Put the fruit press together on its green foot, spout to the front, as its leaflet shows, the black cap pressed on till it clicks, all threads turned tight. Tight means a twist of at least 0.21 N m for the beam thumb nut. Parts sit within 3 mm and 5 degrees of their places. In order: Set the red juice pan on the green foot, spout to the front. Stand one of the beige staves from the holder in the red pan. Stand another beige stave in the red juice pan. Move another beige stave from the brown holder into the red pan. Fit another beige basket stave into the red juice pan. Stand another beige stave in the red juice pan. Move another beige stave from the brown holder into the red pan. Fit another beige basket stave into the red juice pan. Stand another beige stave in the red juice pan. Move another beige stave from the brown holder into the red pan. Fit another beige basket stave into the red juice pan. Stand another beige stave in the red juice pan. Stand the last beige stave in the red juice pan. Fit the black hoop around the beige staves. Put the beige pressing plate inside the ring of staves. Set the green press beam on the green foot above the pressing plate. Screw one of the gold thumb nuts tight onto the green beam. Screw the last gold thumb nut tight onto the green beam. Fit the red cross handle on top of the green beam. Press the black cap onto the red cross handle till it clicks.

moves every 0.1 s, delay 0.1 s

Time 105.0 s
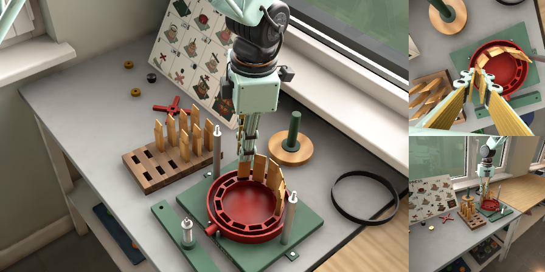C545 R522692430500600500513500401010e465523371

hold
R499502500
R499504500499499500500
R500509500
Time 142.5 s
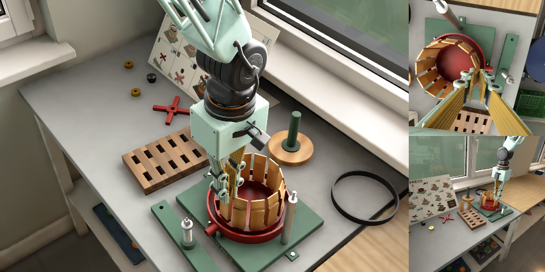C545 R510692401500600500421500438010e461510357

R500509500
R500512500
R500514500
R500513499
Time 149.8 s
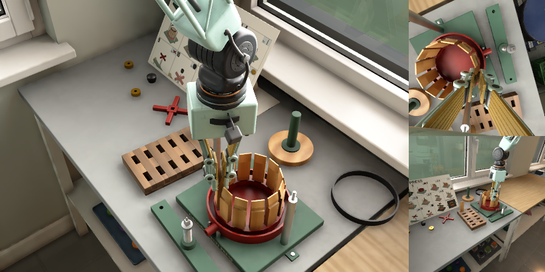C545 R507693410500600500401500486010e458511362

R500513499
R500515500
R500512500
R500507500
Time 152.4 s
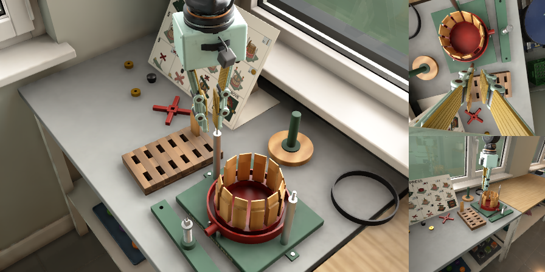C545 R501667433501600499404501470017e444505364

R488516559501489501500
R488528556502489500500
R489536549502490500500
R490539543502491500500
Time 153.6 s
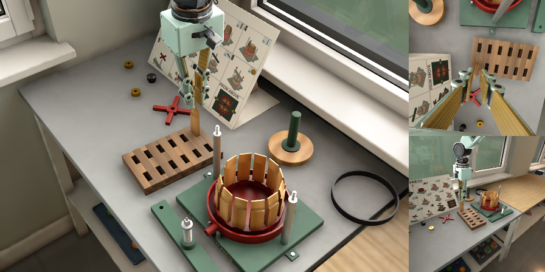C545 R492689473500600500416500446017e445531394

R500513500
R500527500
R500533500
R499527500
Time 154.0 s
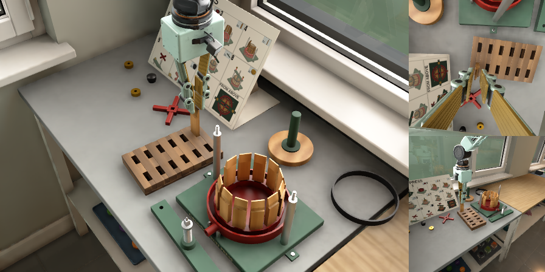C545 R492695473500600500416500446017e447533396

R499517500
R500507500500500500483
R500500500
hold
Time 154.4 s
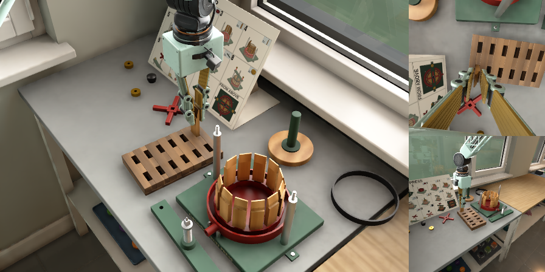C545 R492703473499600500416499446017e448538399

hold
hold
hold
R500499500
R500490500
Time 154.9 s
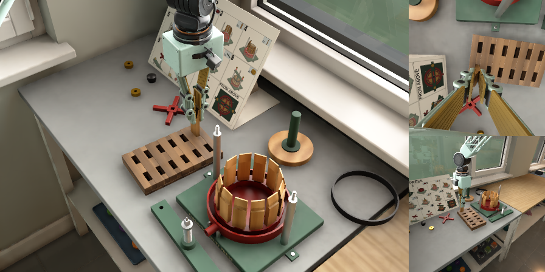C545 R492702473500600500416500446010e448538399

R500479499
R497474494500502500500
R494477488500505500500
R487482476500509500500
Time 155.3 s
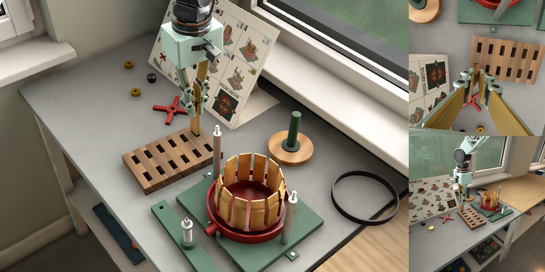C545 R492695472500600500415500447010e446533396

R481485464499514500500
R478488453499519501500
R480489447498522501500
R490489444498524502500
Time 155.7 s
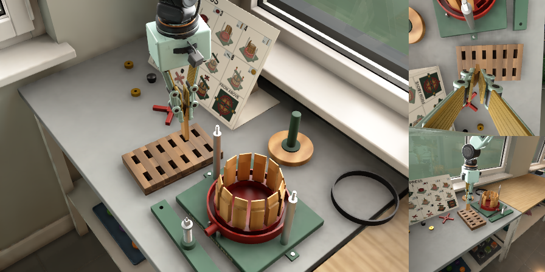C545 R485689458501600502406502465010e441520386

R503489444498526502500
R522490448498527502500
R535491454497526502500
R544494462497523501500
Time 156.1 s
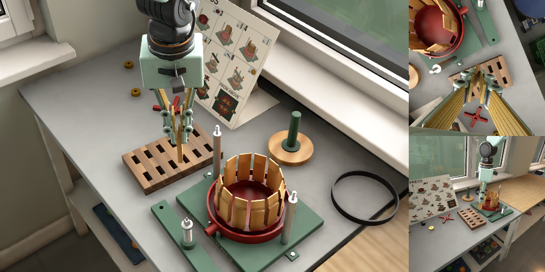C545 R486684435501600502400501503010e442508371

R546499470498520500500
R539510477498516499500
R529520484499511499500
R517524492499506498500
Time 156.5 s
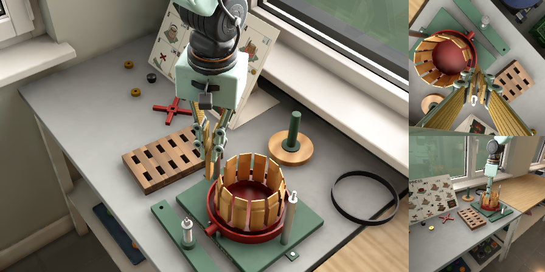C545 R503684421498600501405498532010e453509364

R507521497
R502513500
hold
R500500500500500500500
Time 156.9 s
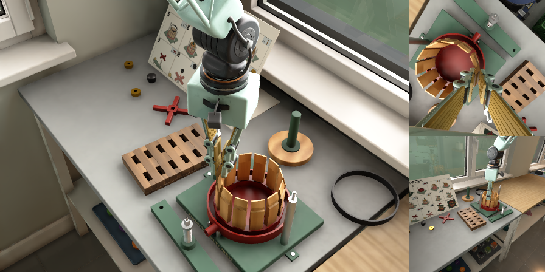C545 R508692419499600500407499537010e458514366

hold
R500502500
R500507500
R500513500
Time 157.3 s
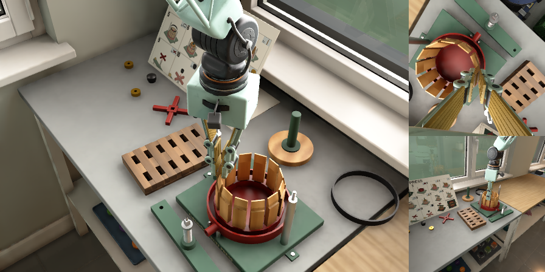C545 R508692419500600500407500537010e458515366

R500516500500500499500
R499514500
R499508500
R500503500
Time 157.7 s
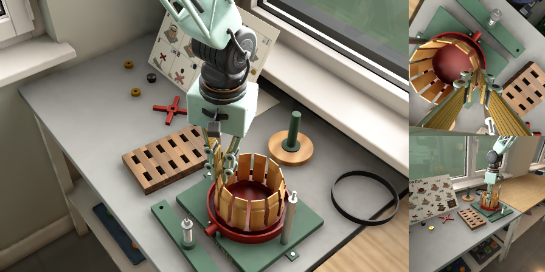C545 R508698419500600500407500537010e460518369

hold
hold
R500500500
hold
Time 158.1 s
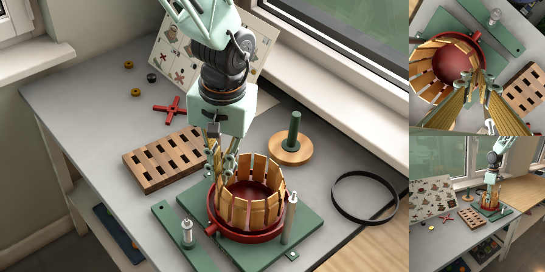C545 R508699419500600500407500537010e460518369

hold
hold
R500500500500500500510
R500500500500500500507
hold
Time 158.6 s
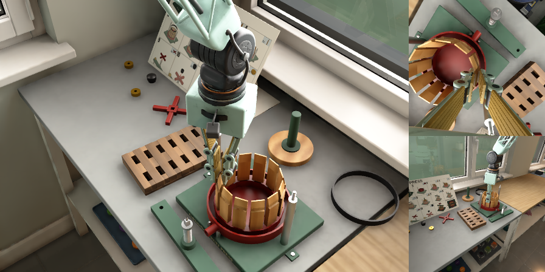C545 R508699419501600500407501537010e460518369

hold
R500496500
R500487500
R500477499
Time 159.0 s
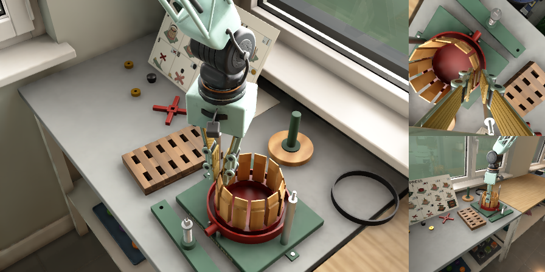C545 R508697419501600500407501537017e460518369

R501470499
R507471500500501500500
R519476501
R533483502500501501540
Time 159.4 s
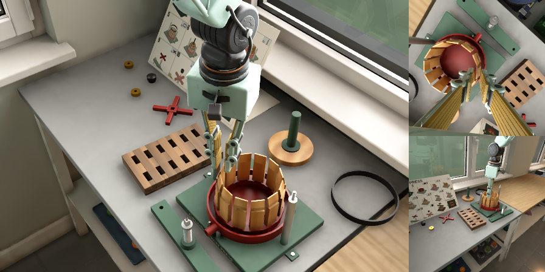C545 R510685419501600500408501538017e456511364

R547489502500501501540
R557494501500502500540
R561500502500502500540
R561507502500502500540
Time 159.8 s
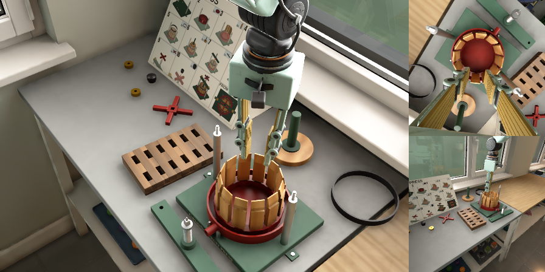C545 R530681420500600500408500540046e464515361

R561513502500502499540
R559519502500502498540
R557524502501501497540
R555529502501501497540
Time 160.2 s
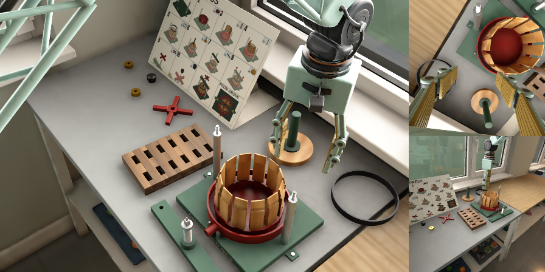C545 R555686421498600499409498542103e480530363

R553532501501502498540
R551536502501502498540
R550540502501502497536
R546541502
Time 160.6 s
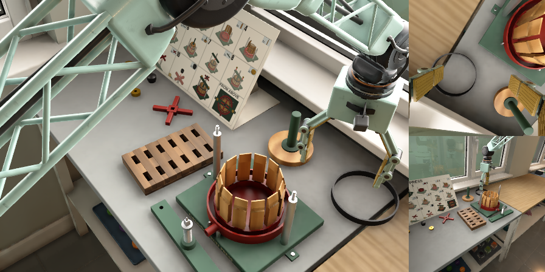C545 R578700422497600499410498544161e496550365

R541541501501501497500
R533537501
R522530502
R511521501
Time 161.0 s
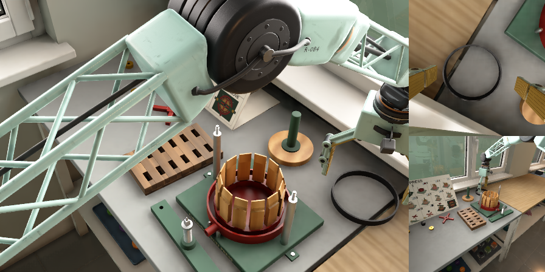C545 R594716422497600499411498545175e508573366

R504511500
hold
hold
hold
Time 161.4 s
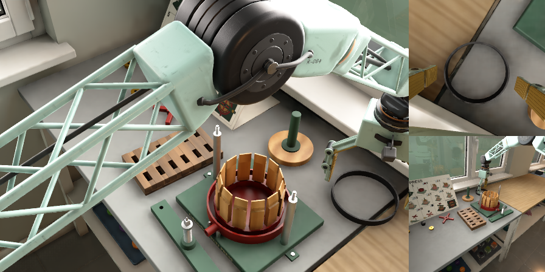C545 R595719422499600500411499545175e509577367

R500511500
R501520500
R501518500
R500507500500501500470
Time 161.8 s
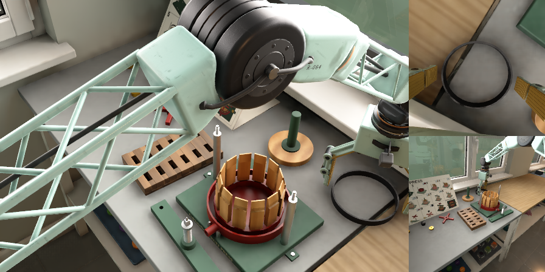C545 R595724422500600500411500545175e510579367

hold
R500501500
hold
hold
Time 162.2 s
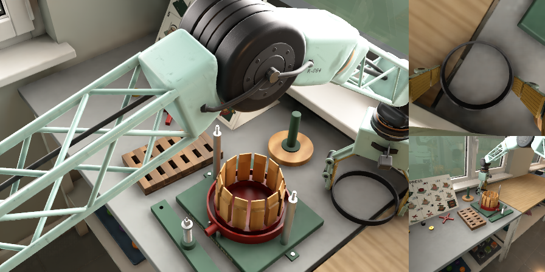C545 R595726422500600500411500546159e510581368

hold
R499498500
R496488499
R492474499
R481460498
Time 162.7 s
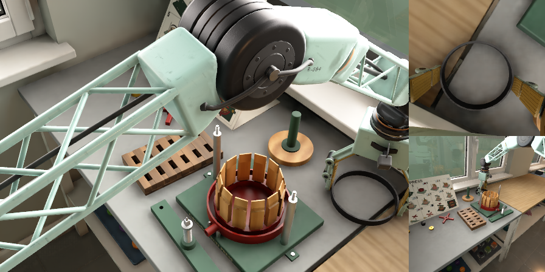C545 R595724422500600500411500546158e510579367

R470453496
R461449495
R456449495
R452453494
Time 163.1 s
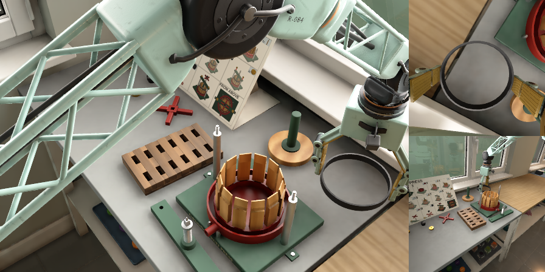C545 R583706420502600501411501546158e500556364

R450457493
R446463493
R442470493
R439481492
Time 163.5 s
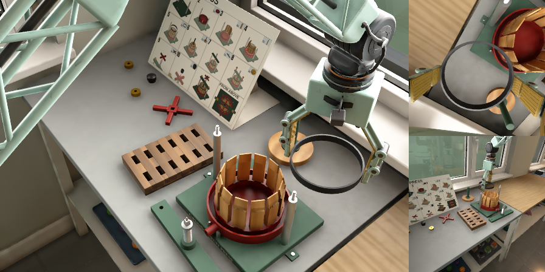C545 R562687417502600501411501546158e484532360

R437491492
R439503493
R445511494
R462517495
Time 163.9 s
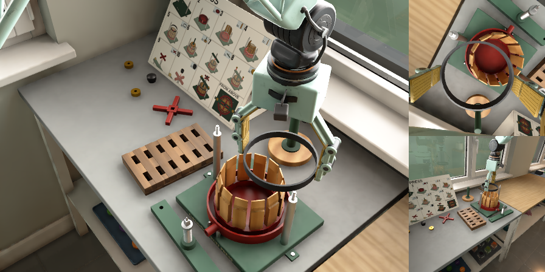C545 R536683414502600501411501546158e469517358

R478518497
R491512499
hold
R500499500
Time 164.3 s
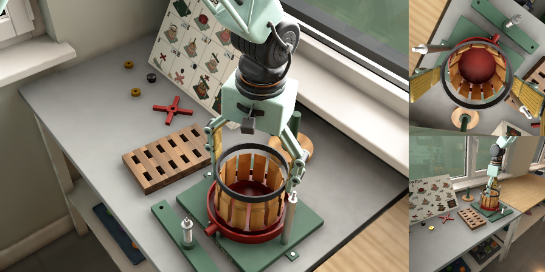C545 R524690412500600500411500546158e466516361

hold
hold
hold
R500505500
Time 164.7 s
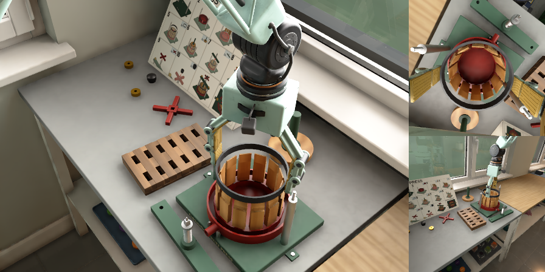C545 R524690412499600500411500546158e466516361

R500511500
R500515500
R500514500
R500514500
